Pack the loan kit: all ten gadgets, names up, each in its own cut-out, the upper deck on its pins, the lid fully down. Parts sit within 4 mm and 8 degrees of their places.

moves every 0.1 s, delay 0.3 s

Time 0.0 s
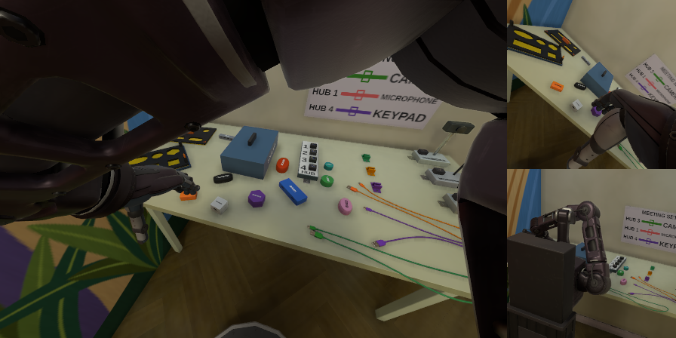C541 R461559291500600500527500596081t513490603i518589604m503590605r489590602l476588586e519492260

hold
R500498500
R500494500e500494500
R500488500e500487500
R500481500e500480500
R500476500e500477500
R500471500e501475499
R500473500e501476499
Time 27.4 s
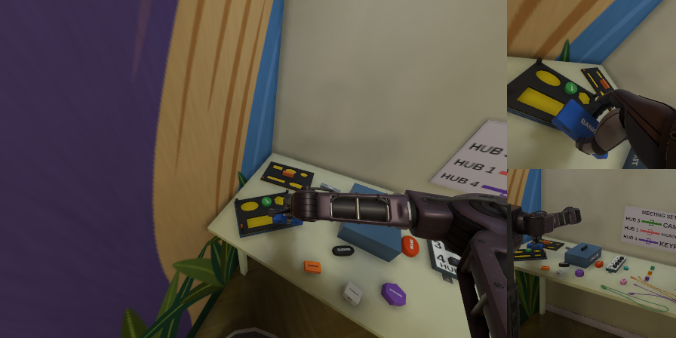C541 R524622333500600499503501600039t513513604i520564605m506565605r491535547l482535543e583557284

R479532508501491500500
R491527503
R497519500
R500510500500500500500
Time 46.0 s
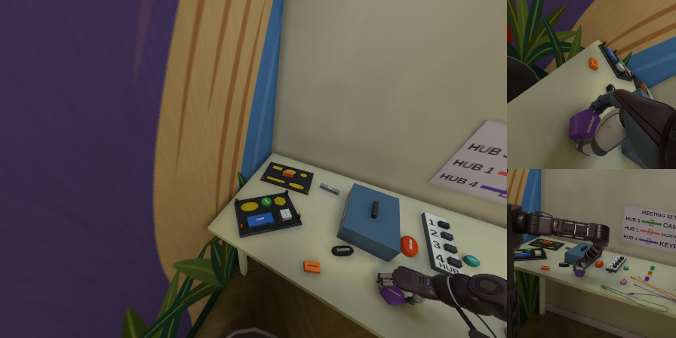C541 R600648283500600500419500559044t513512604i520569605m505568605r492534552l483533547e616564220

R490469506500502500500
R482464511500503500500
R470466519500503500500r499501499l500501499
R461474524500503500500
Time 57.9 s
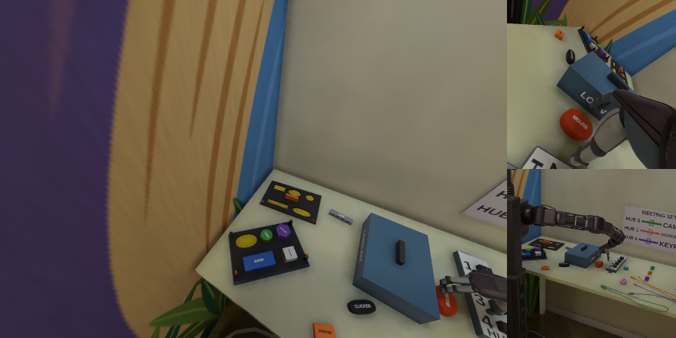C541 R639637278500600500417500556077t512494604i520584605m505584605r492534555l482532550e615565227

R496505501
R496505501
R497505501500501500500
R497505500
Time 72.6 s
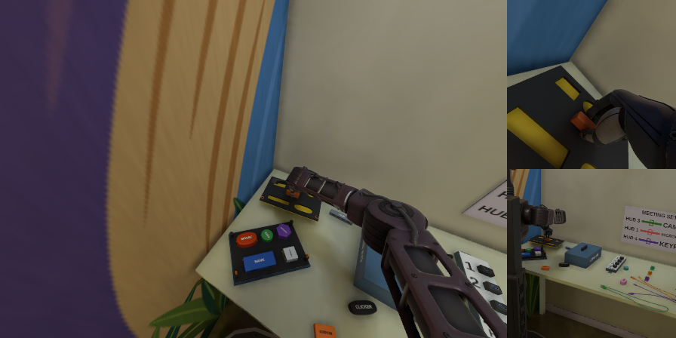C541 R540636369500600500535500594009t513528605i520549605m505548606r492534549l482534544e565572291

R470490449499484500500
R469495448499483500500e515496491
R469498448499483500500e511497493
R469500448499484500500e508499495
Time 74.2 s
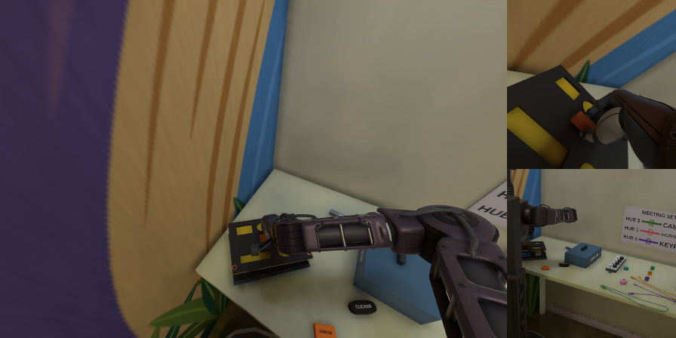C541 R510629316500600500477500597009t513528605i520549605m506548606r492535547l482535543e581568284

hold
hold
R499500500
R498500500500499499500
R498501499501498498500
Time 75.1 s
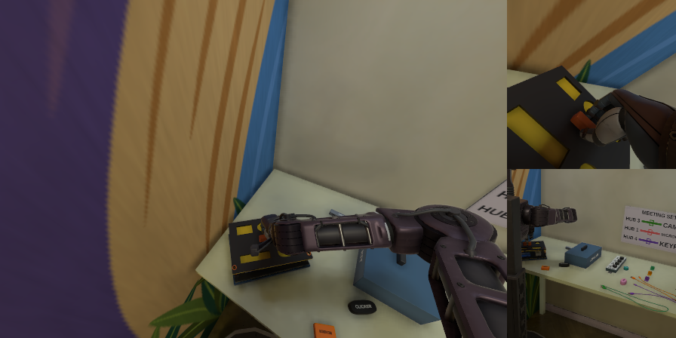C541 R510629316501600500476500597009t513527605i520549605m506548605r491536547l481535543e581568284

R499505499
R499505499
R499505500e498500501
R499505500
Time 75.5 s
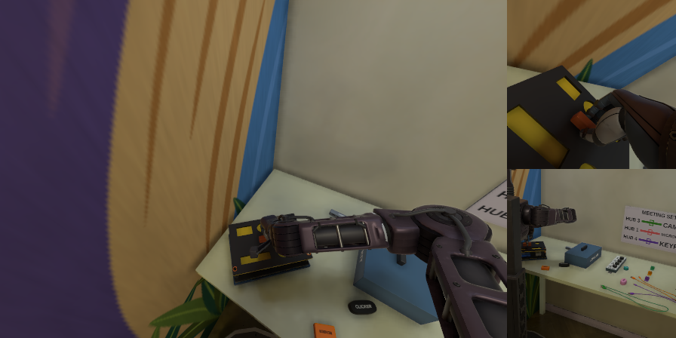C541 R510631316503600501475500597009t513527605i520549605m506548605r491536547l481535543e580569285

R499505500
R499505499
R499505499
R499504499
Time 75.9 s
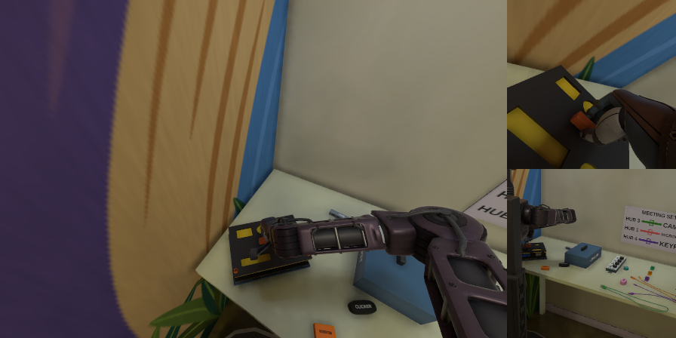C541 R510633316503600501475500597009t513527605i520549605m506548605r491536547l481535543e579570285

R499502500501500500500
hold
hold
hold
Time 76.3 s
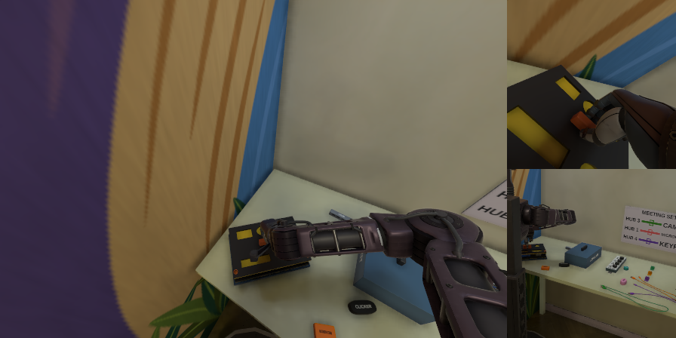C541 R510635316503600501475500597009t513527605i520549605m506548605r491536547l481535543e579571285

R499501499t500507498i499498499m499495498
Rt501500500i500499500m500499500
Rt500498500i500502500m500502500
Rt500496500i500504500m500504500
R499500500t500491500i500511500m500512500r500500501l500500501
Rt499493499i500509500m500510500r500498505l501499504
Rt499496499i500505500r500499503l500499503
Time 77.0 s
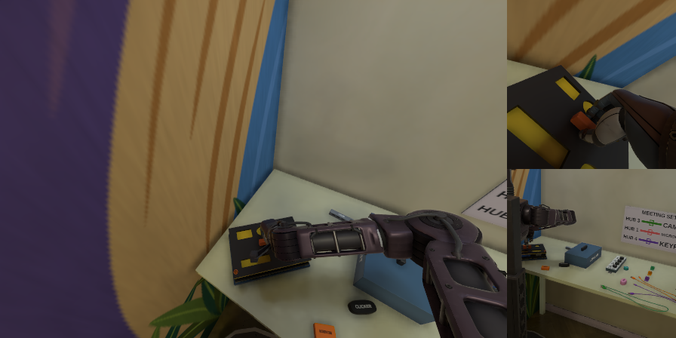C541 R510635316503600502475499597011t514525605i520550605m506549606r491536547l481535543e579572284

Rt500500499r501498503l501498503
Rt500501500m499500500r500498503l500499503
Rl501500503
R499494499r500500502
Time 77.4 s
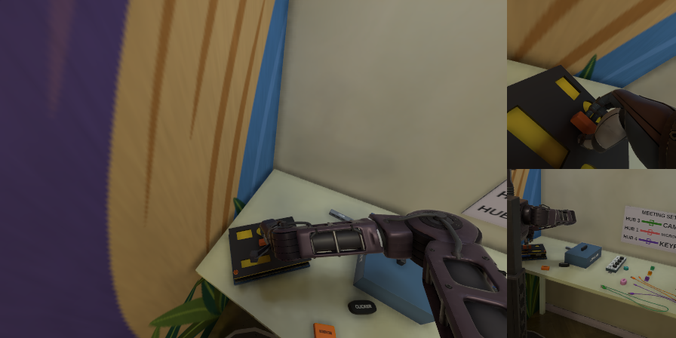C541 R510635316503600502475499597029t513518605i520559605m506560605r491535551l482534546e579572284

R499483499
R509477496500501500500t500488500i500512500m500512500r500500501l500500501
R525480489500503500500t500477500i500524500m500523500r500500501e525484486
R542487482500505500500e536487474
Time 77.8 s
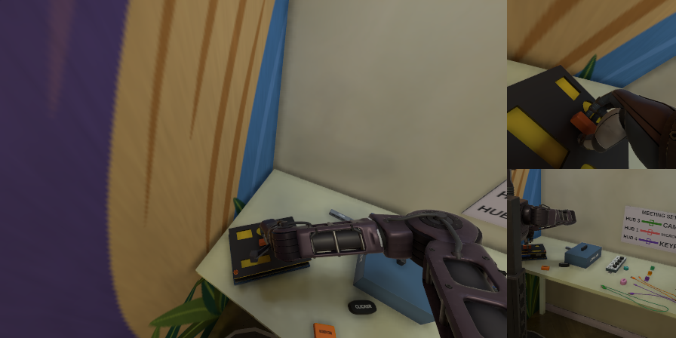C541 R510635316503600502475499597028t513519604i520559605m505560605r491533554l482533549e579571284

R551493477499507500500e541490465
R554496476499507500500e543491457
R553498476500507500500e541494451
R553499476500507500500e538493446
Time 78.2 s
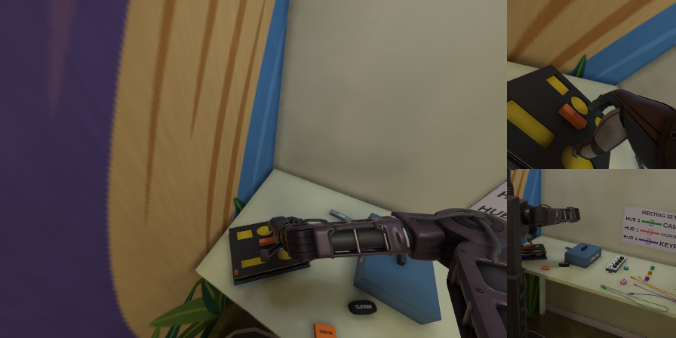C541 R519627312503600502479499598067t513500605i520580606m505579606r492533555l482533550e588566279

R553500475499508500500
R552500475499508500500
R553500474500507500500
R552500474500507500500
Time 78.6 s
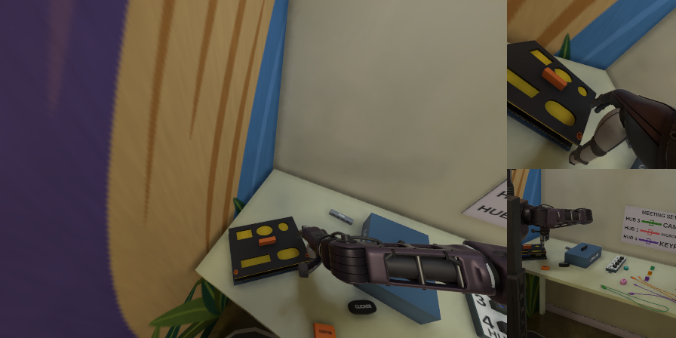C541 R540626303502600501488499599074t513496604i520583605m505582605r492533555l482533550e605563261

R552499473500507500500
R551499473500508500500
R551500472500508500500
R551500471500508499500
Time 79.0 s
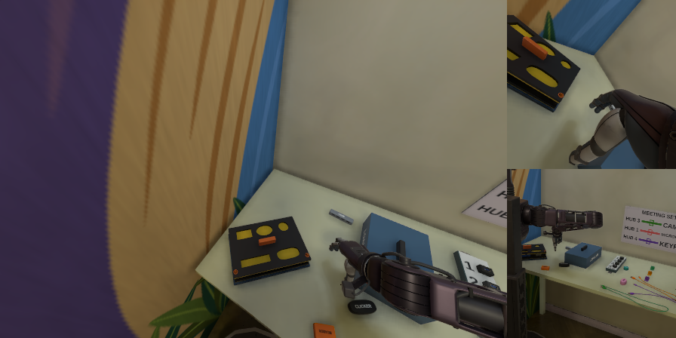C541 R562626294502600501498499600074t513496604i520583605m505583605r492533555l482533550e615561234

R551500470499507500500
R550500469499507500500e482499442
R549500468500507500500
R548500468500508500500
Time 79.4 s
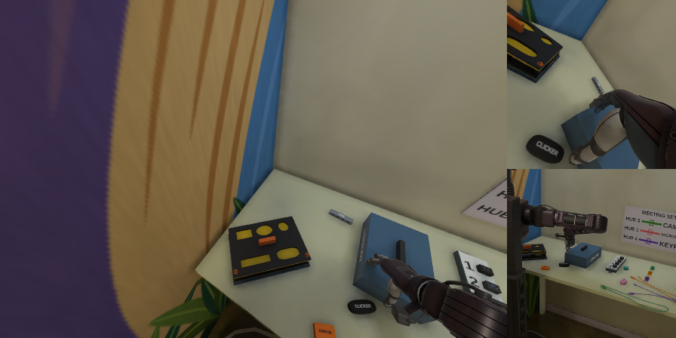C541 R582626283502600501509499600074t513496604i520583605m505583605r492533555l482533550e615558207

R548500466500508500500
R548500466500508500500
R548500465500507500500e485488478
R547499465500507500500e487488482
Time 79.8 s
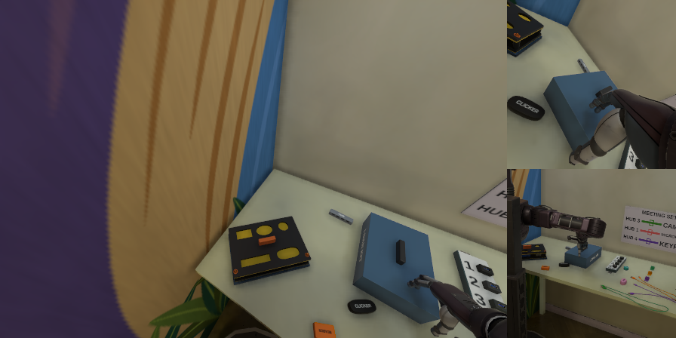C541 R602626270501600500519500598074t513496604i520583605m505583605r492533555l482533550e608557186

R546499464500507499500
R545500464499508499500
R545500463499508500500e494496493
R545500463500507500500e494507492
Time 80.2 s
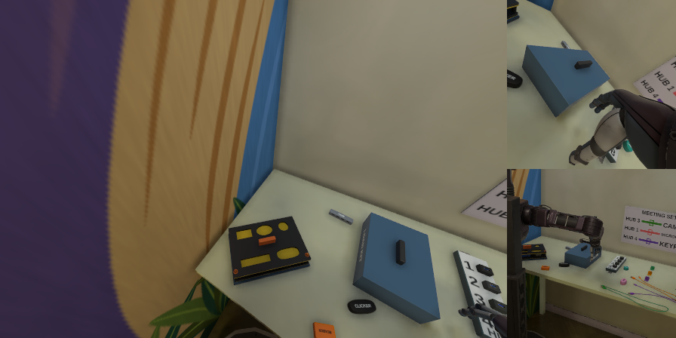C541 R622626256500600500529499596074t513496604i520583605m505583605r492533555l482533550e602553176

R544501462500507500500e493517490
R544504462500507500500e497519494
R542508462500507500500
R538515466500507500500
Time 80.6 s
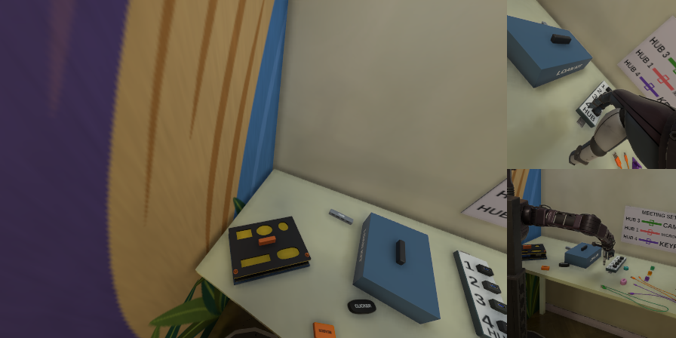C541 R640626241500600500539500592074t513496604i520583605m505583605r492533555l482533550e599550172

R532524471499506500500
R523527481499504499500
R512524490
R504516497
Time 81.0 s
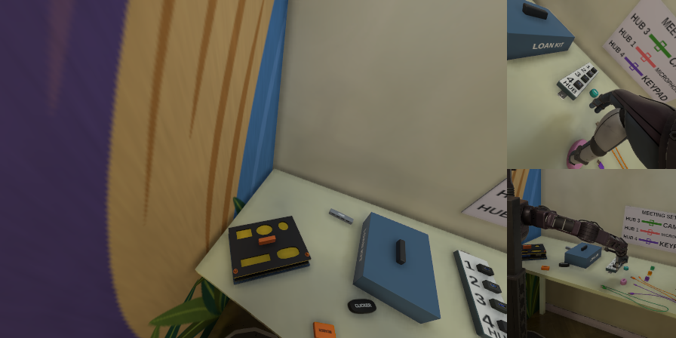C540 R657629226499600501548499588074t513496604i520583605m505583605r492533555l482533550e598558171

R500509500
R500504501
hold
hold
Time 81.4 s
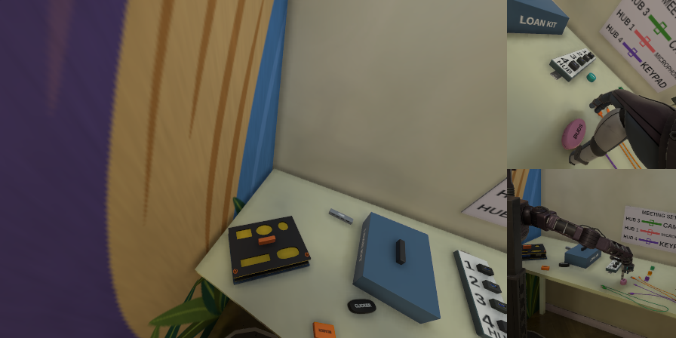C540 R664639221500600501551500586074t513496604i520583605m505583605r492533555l482533550e600566174

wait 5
R498499502
hold
hold
hold
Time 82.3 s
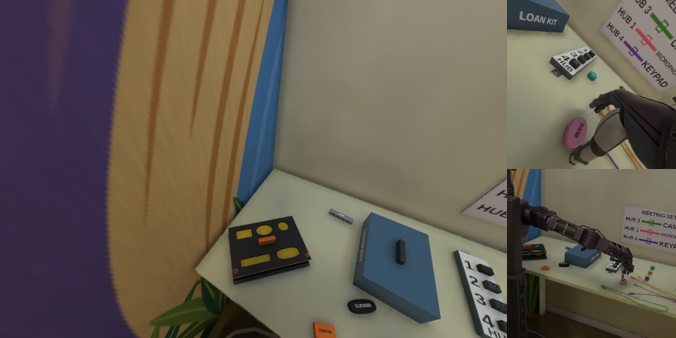C540 R664640221500600500551500586074t513496604i520583605m505583605r492533555l482533550e600567175

R499504501500501500500
R499510501
R499514501500502500500
R499514501t500506500i500494500m500494500
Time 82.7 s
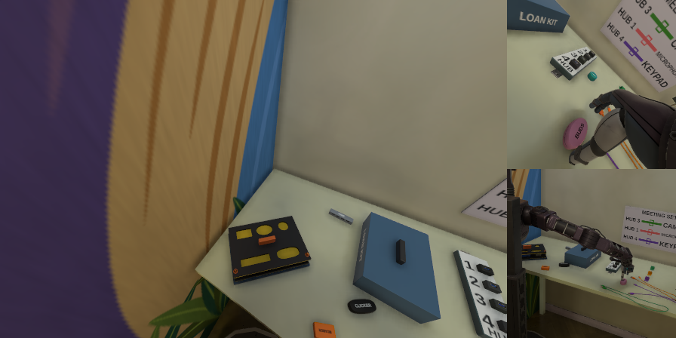C540 R664640221500600500551500586074t513496604i520583605m505583605r492533555l482533550e600566175

R498512501t500512500i500488500m500488500
R498509501t500511500i500488500m500488500
Ri500495500m500493500
R499501500t500505500i499498500
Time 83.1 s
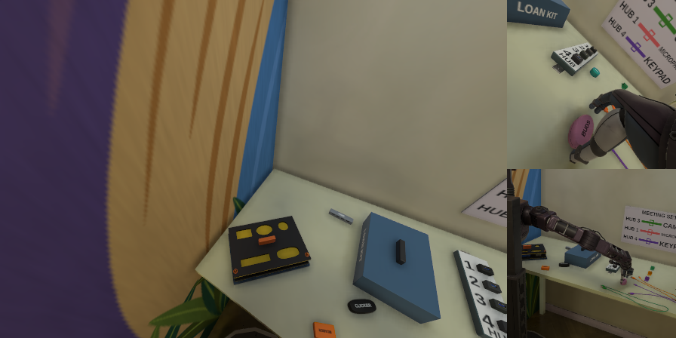C540 R664645221500600500552500585067t513500605i520579605m505579605r492533555l482533550e600569176

Rt500510500i499496500m500496499r500501498l500500498
Rt500514499i499494500m500494499r500500497
Rl501500498
Rt500514499i500493500m500492499r500500498l501501498
Rr500500498
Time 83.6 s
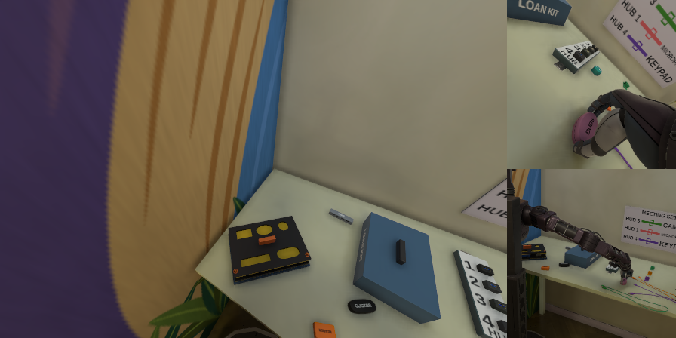C540 R664647221500600500552500585050t513508605i520571605m505571605r492534554l482533549e600571177

R499494501r500500498l500500498
R499484501500498500500i499493499r500500498l500500498
R498471502500494500500
R495460503500489500500t500513498i499492499m500490498r500501498l500500498
R490453508500485500500t500493500i500503500m500502500r500500506l500499505
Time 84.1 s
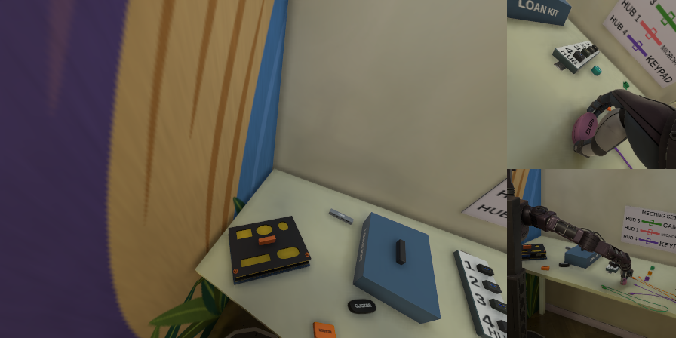C540 R664647221500600500552500585048t513509605i520569606m505570605r492534551l482534546e600570176

R482449513500482500500m500505501r499502505
R480460514500484500500r499501504
R486478510r500500502
hold
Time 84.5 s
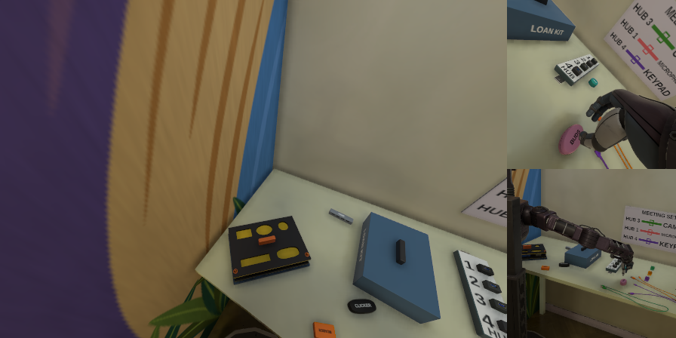C540 R662632222500600500541500591028t513521604i519562605m505561604r492534550l482533545e599564173

hold
R505508497500504500500t500497500i500502500m500502500
R511518492500508500500t500486500i500514500m500514500
R514531490500511500500t500484500i500515500m500515500
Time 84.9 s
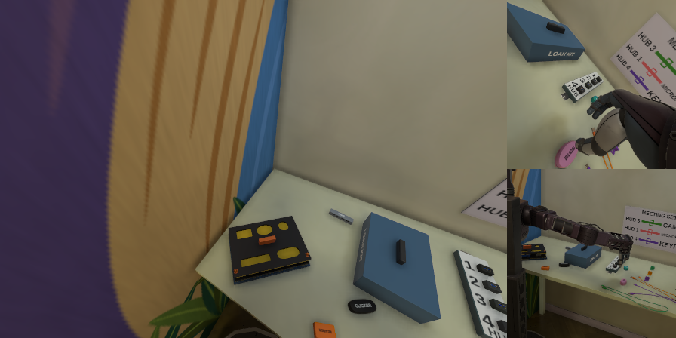C540 R657622225500600500528500596042t513512604i519567605m505567605r492534555l482533550e598560171

R513537491500512500500
R509532494499509500500i500504500
R504522498
R500512500
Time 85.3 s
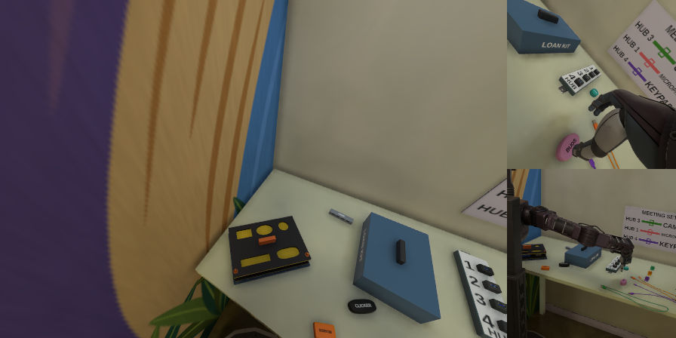C540 R661629223500600500536500593065t513501605i520578605m505578605r492534555l482533550e599563172

R499507501
hold
hold
hold
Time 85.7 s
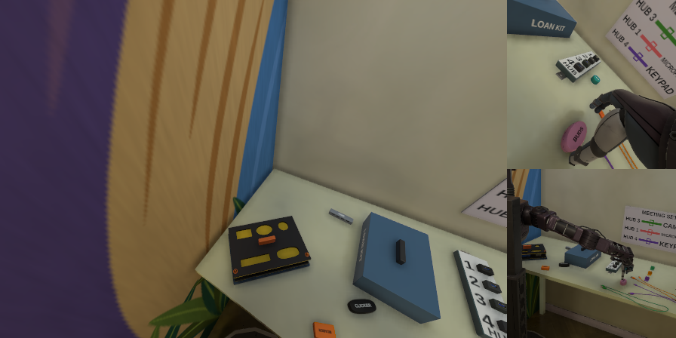C540 R663639221500600500543500590074t513495604i520583605m505582605r492534555l482533550e600567175

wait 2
R499504498500504500500
R499509496501507500500
R499513496501509499500
R499514499500508499500t500507500i500494500m500494500
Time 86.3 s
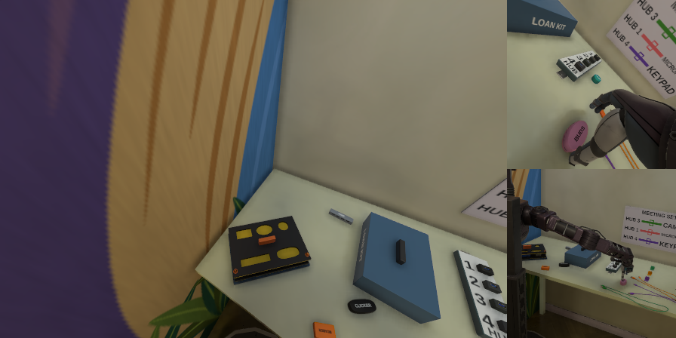C540 R663640221500600500544500590074t513495604i520582605m505582605r492534555l482533550e600568175

R499513500499505500500t500513500i500487500m500488500
R499509501500502500500t500513500i500488500m500488500
R499505501t500502500i500499500m500499500
Rt500507500i500498500m500497500r500500499
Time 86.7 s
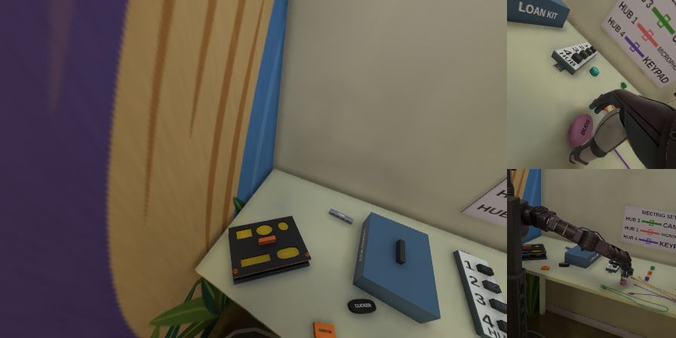C540 R663645220500600500553500585067t513500604i520579605m505579605r492534555l482533550e599569175

Rt500512500i500495500m500495500r500500497l500500498
Rt500515499i500492500m500493499l501500498
hold
Rt501514499i499492500m500492499r500500498l501501498
